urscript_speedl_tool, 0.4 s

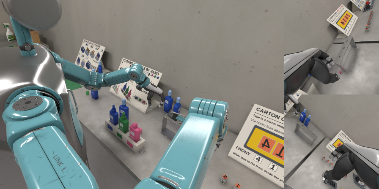R 215 401 368, 0 100 1, 74 -1 67, 48, tips 15 16 125, 22 78 126, 4 78 125. L 98 521 790, 5 100 -9, -98 3 -21, 31, tips 15 -24 124, 21 -70 125, 4 -70 125. Base. Camera 708, 2 50 87, 100 -5 0

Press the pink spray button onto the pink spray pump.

speedl(in_tool([0.000, 0.000, 0.000, 0.00, 0.00, 0.00]), a=5) # right
rq_move(129) # right
set_thumb([0.000, 0.000, 0.000]) # right
set_index([0.000, 0.000, 0.000]) # right
set_middle([0.000, 0.000, 0.000]) # right
speedl(in_tool([0.000, 0.000, 0.000, 0.00, 0.00, 0.00]), a=5) # left
rq_move(171) # left
set_thumb([0.000, 0.000, 0.000]) # left
set_index([0.000, 0.000, 0.000]) # left
set_middle([0.000, 0.000, 0.000]) # left
set_base([-0.001, -0.003, -0.143])
